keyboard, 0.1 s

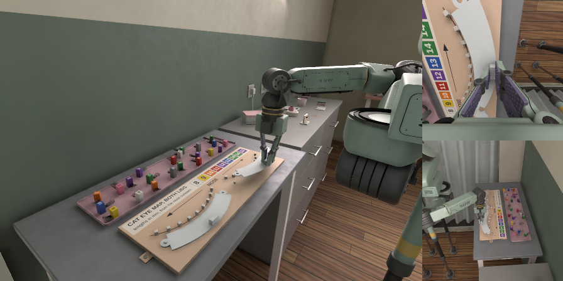R 187 334 662, 1 100 1, 82 0 -58, 10. Base. Camera 391, 0 38 92, 100 -1 0

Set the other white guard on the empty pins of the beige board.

> f5 s1 x10
